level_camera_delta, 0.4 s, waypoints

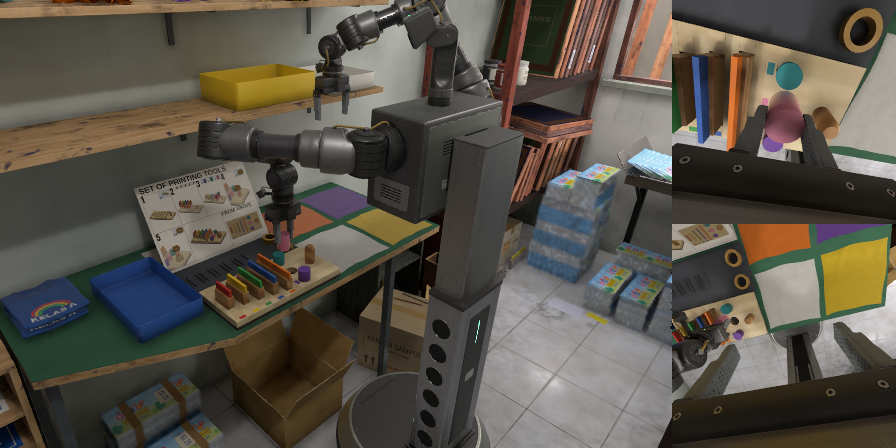R -6 405 1591, 0 100 0, 72 0 69, 110. L -152 753 1374, 0 100 1, 71 0 70, 39. Base. Camera 895, 1 46 89, 100 -2 0

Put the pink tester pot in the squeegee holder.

R500500500 L523523477500500500494 B500500500
